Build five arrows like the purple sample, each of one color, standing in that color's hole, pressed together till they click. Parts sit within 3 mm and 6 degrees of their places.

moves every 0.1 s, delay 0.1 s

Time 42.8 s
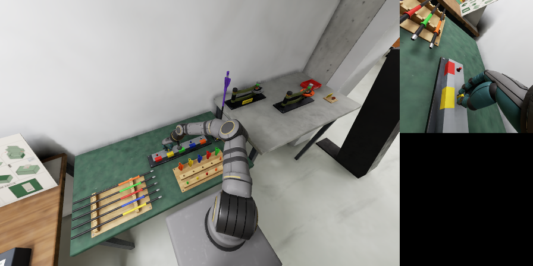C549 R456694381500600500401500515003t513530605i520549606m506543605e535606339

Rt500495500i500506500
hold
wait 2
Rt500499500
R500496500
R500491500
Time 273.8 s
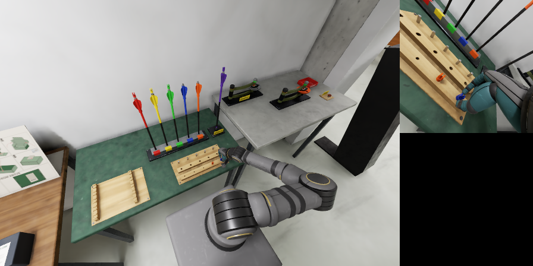C549 R537698368500600500456500590008t512525605i513554606m506537562e591613290

hold
Rt500505500i501493500
Rt500505500i501493499
Rt500501500i500496499
Rt501505498i501494497m500500499
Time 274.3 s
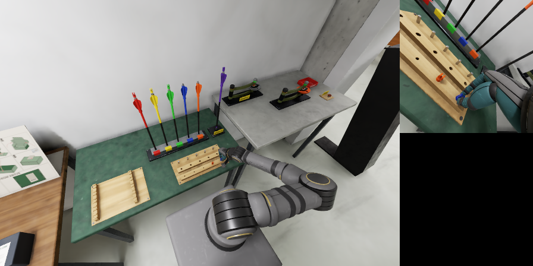C549 R537698368500600500456500590000t512530605i513547606m506537562e591613290

Ri501494498m500500498
R500499501t501507498i501494498m500500497
R500495501
R499489500t500505499m500500498
R499481500m500500498
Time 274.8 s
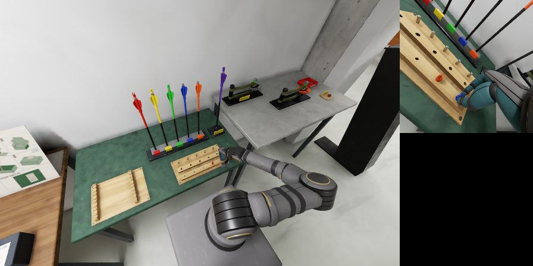C549 R537698368500600500456500590000t513531605i514546606m506537559e591613290

R498472501
R494459508
R488450515
R477450528
R468456538e486483534
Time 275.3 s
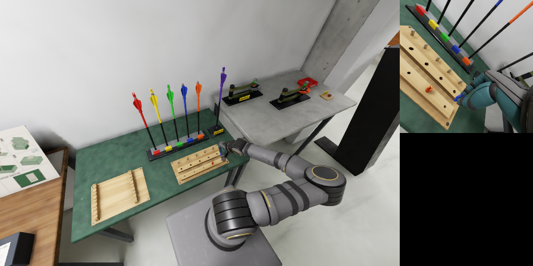C549 R535683371500600500456500590000t512530605i514546606m506537557e590603291

R463457541
R463453538
R467445528
R471439520e485478516
R475434512e488477508
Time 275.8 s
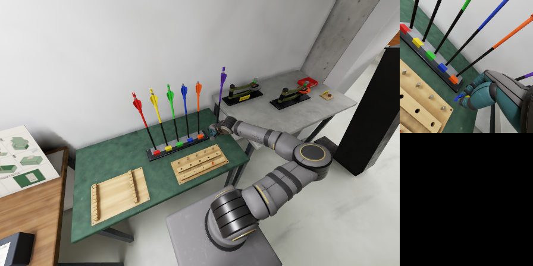C549 R522666384500600499456501590000t512530605i514546606m506537557e584595304

R478432506e490478503
R481431502e490476500
R481431500e490478500
R481431499
R480431498
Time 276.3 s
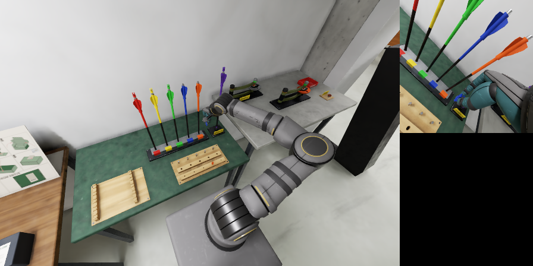C549 R513638387500600500456500590000t512530605i514546606m506537557e579586306

R480431497
R479431496e483479504
R479432495e481480505
R478432495e479480507
R476434500e473479510
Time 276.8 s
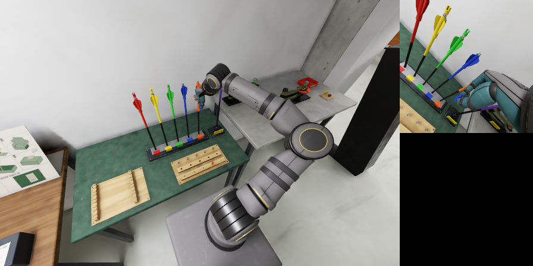C549 R505610386500600500456500590000t512530605i514546606m506537557e572576307

R473437507e465479516
R470451524e456485525
R467467540e447493534
R466485554e441504540
R468498559e438512540
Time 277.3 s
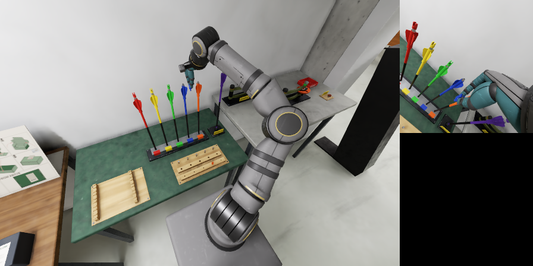C549 R493586393500600499456501590000t512530605i514546606m506537557e557569315

R475505550e446514531
R483507536
R491505520
hold
hold
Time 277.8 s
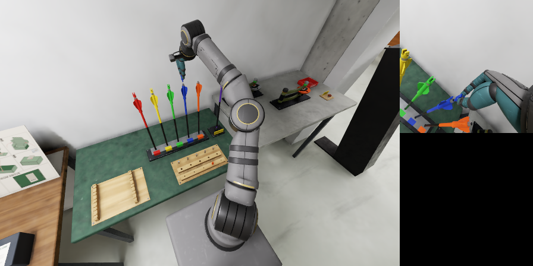C549 R484587409500600499456501590000t512530605i514546606m506537557e537573327

R500500501501500500500t502507498i501495499
hold
hold
R501503503501500501500
R502507504502500502500
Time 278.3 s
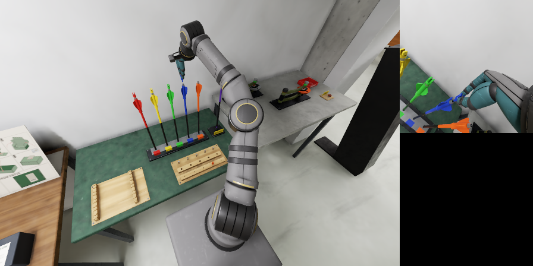C549 R484587409500600500456500590000t513531605i514547606m506537557e536574327

R502510504
R502510502
R500509501
R500509500
R502508498
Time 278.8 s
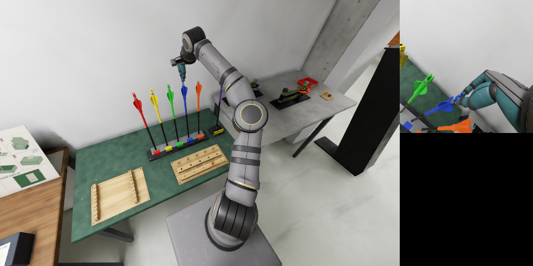C549 R484591410499600502456498590000t513531605i514547606m506537557e539575327

R504507494
R506506492
R506506491
hold
hold
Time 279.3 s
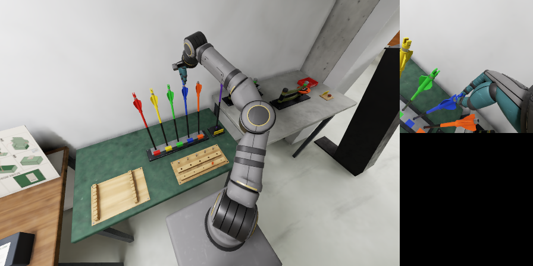C549 R486593408498600502456497590000t513531605i514547606m506537557e544574326

R501501500
R500500501
hold
R500500501
hold
hold
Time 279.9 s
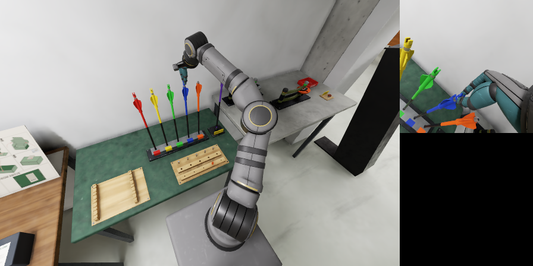C549 R486593408498600502456498590000t513531605i514547606m506537557e545574325

R500500500t500504499i500495499
R500499500t500501500i500498500
Rt500499500i500501500
Rt500499500
Rt500499500i500503500
Rt501499499i500504500
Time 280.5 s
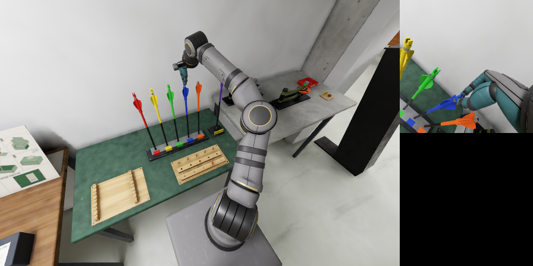C549 R486593407499600502456498590001t513528605i514546606m506537557e545574325

Ri500505500
Rt501499499i500506499
Ri499507499
Rt499500500i499504499m500500501
Rt499502501i499501500m500500502
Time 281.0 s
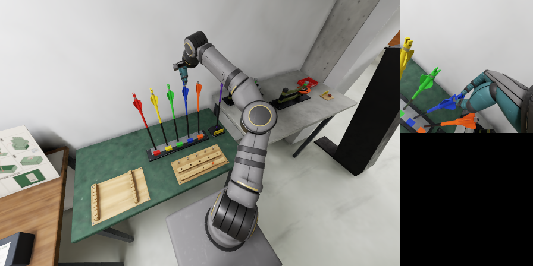C549 R486593407499600502456498590004t514527604i514551606m506537557e545574325

R500500501t499502500i500498500
R500500502t500502500m500500502
R499500504i500498500m500500502
R498500505
R498500505m500500502
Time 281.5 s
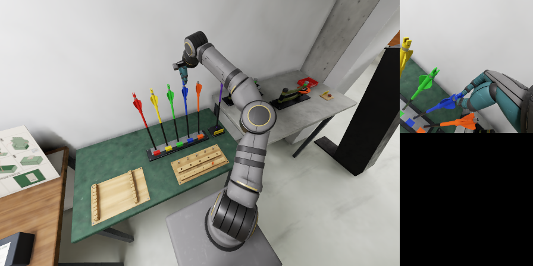C549 R486593408499600502456498590002t513529605i513550606m506537560e544574326

hold
hold
R500499499
hold
hold
hold
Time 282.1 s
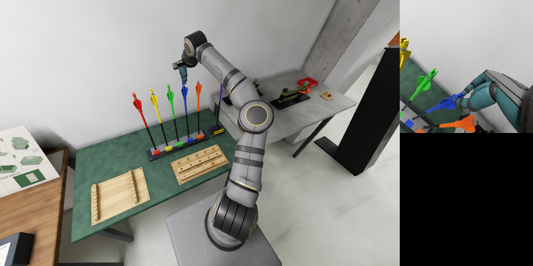C549 R486593409499600502456498590001t513529605i513550606m506537562e543574326

hold
R501500500
R502500500
R503500499
hold
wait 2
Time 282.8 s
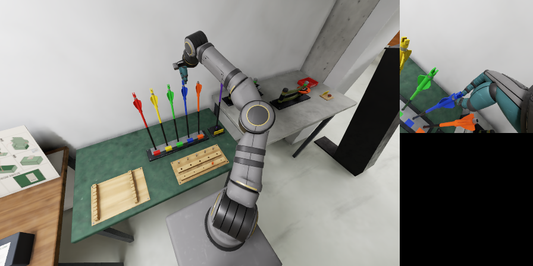C549 R486593409499600502456498590001t513529605i513550606m506537562e544574326

hold
hold
R502500501
R503500501
R504500501
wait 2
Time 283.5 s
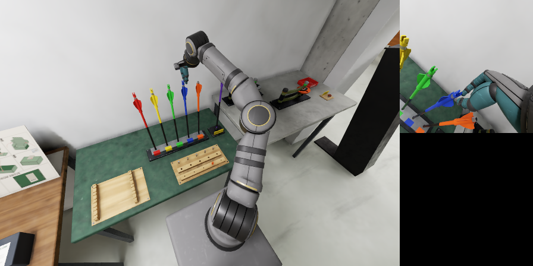C549 R487593409499600502456498590001t513529605i513550606m506537562e544574326

hold
Rt500498500i500502500
Rt500495500i500505499
hold
hold
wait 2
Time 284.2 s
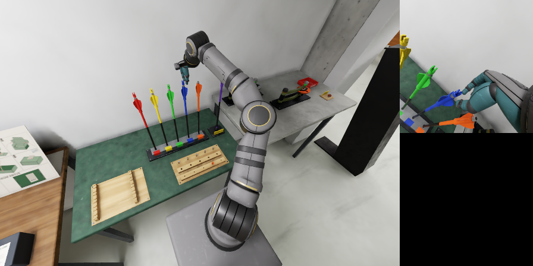C549 R487593409499600502456498590008t513524605i513554605m506537562e544574326

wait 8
R495500499500501500500
R490500498500502500500e496501501
R490500497
R494500498500502500500
hold
hold
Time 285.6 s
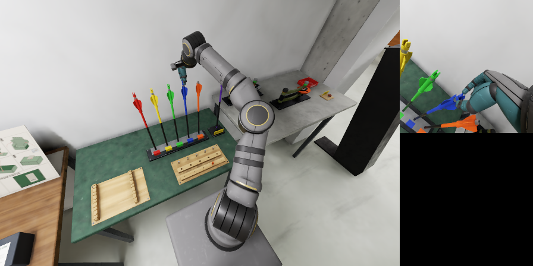C549 R485593408499600502458498591008t513524605i513555605m506537562e543574326

hold
Rt500503500i500499500
Rt500505500i500497500
Rt500505500
Rt500505500i500497500
Rt500505500i500497500
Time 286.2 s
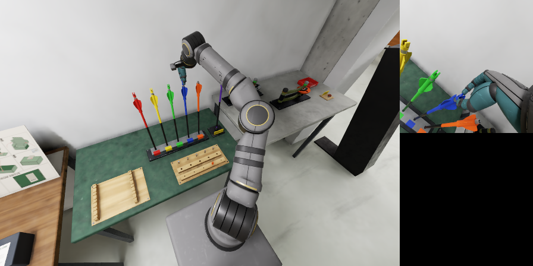C549 R485593408499600502459498591004t513528605i513552605m506537562e543574326

Rt500505500i500497501
Rt500505500i500496501
Rt500502499i500498499
Rt500502499m500500499
Rm500500498
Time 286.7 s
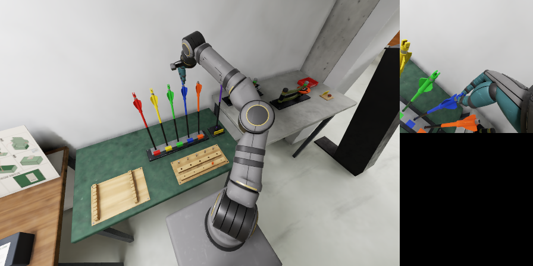C549 R485593408499600502459498591000t513533605i513550606m506537562e543574326

Rt500504499i501496499
hold
hold
R500499500
R501498500
R501498500500502500500
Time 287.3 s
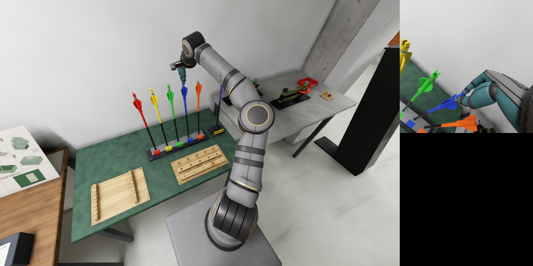C549 R485593408499600502459498591000t513533605i514550605m506537560e543574326

R502499500500503500500
R503501498500504500500
R504503496
R504502496
R503500497500500500500
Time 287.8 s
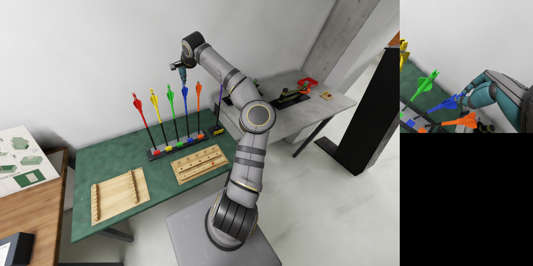C549 R486593407499600502462498592000t513533605i514550605m506537560e544573325

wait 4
Rt501503499i500497499m500500499
Rt500501500i500499500
R500499500t500499500i500501500m500500501
Rt500499500i500501500m500500501
Ri500501500
hold
hold
R499499502
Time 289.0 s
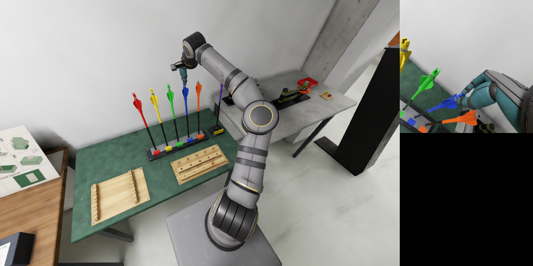C549 R486593407499600502462498592000t513531605i513551606m506537560e545573324

R499499503
R498500504
R498500504
hold
R499500502
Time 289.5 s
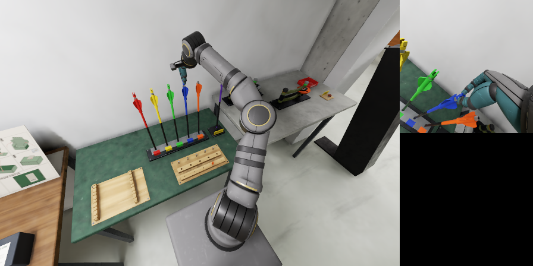C549 R486593408499600502462498592000t513531605i513551606m506537560e544573325

R500500500
hold
hold
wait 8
Rt500494500i500505500
Rt500492500m500500501
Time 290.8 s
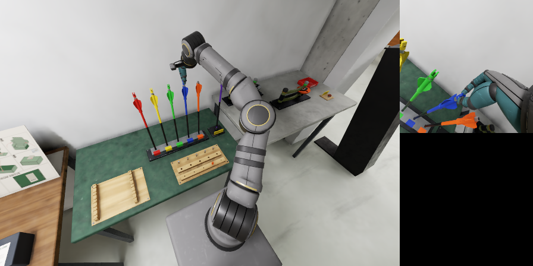C549 R486593408499600502462498592000t513531605i513551606m506537560e544573325

Rt500494500
Ri499500500m500500502
hold
hold
hold
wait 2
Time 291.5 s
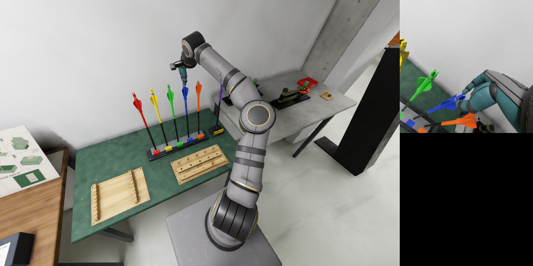C549 R486593408499600502462498592008t513525605i513555606m506537562e544573325

hold
hold
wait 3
R501494499
R502487497
R507479486
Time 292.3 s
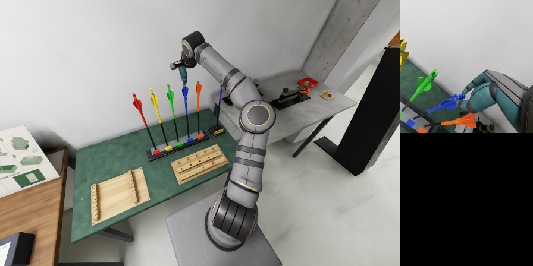C549 R486592408499600502462498592008t513525605i513555606m506537562e544573325

R513475473e518488483
R521481457500499500500e536486472
R527493448e547489464
R529513448e552495461
R528532454499499499500
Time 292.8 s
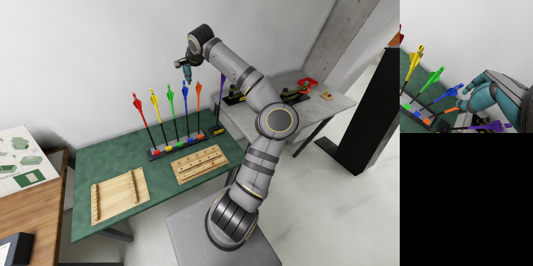C549 R492586394498600503461497592008t513525605i513554606m506537562e553568317

R523549469
R518560483
R514565493499499500500e525518491
R512568498e521519496
R511568500499499500500e517519499
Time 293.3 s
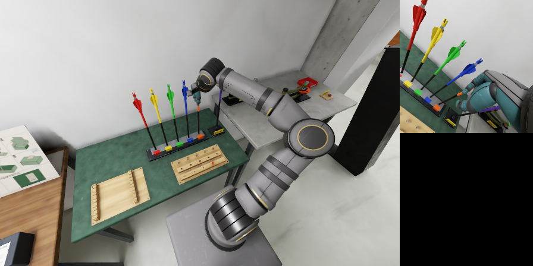C549 R501604384500600502460498592008t513525605i513554606m506537562e569571306

R511568500499499500500e514517500
R510568500e511516501
R510568499499499500500e510517503
R509568498e507516505
R509568497e506516506
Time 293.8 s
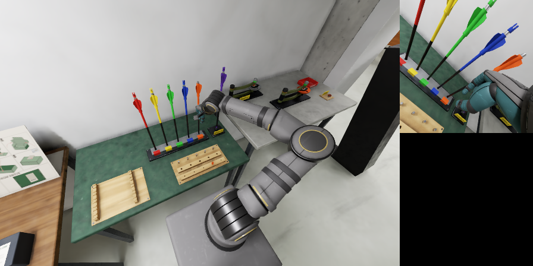C549 R505635384499600501459499591008t513525605i513554606m506537562e575579306

R509568496500499500500e505519508
R510568495e506521508
R511567491500499500500e508526507
R513566487e510530504
R517562480500499499500e514531497
